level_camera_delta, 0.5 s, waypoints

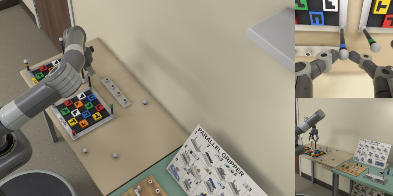R -245 1315 1179, 11 98 15, -60 -6 80, 17, tips 0 -22 176, 30 95 176, 0 18 178, -30 99 175. Base. Camera 1476, 4 79 61, 100 -5 0

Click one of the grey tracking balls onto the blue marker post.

R500501500500500500518t500491500i500517491m500509500r500515491 B500500500
